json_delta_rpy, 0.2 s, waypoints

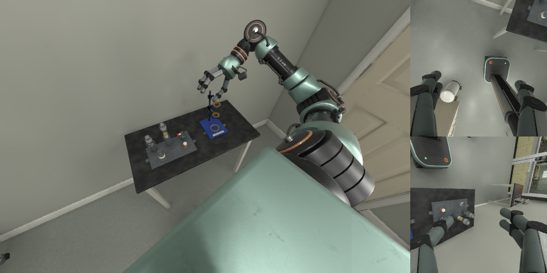R 454 -347 476, 10 74 -67, 3 67 74, 83, tips 0 -54 146, 12 46 147, -12 46 147. L 314 326 484, 0 0 -100, 0 -100 0, 126, tips 0 75 145, 12 -74 147, -12 -74 147. Base. Camera 110 -47 799, 47 -38 -80, -63 -78 0

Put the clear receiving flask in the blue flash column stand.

{"right": {"position": {"x": 41.0, "y": 22.4, "z": -76.9}, "rotation": {"roll": 27.7, "pitch": -0.8, "yaw": -11.1}, "grip": 0.58, "thumb": {"thumb_x": 0.0, "thumb_y": 2.8, "thumb_z": 0.1}, "index": {"index_x": 0.0, "index_y": -2.8, "index_z": 0.1}, "middle": {"middle_x": 0.0, "middle_y": -2.8, "middle_z": 0.1}}}
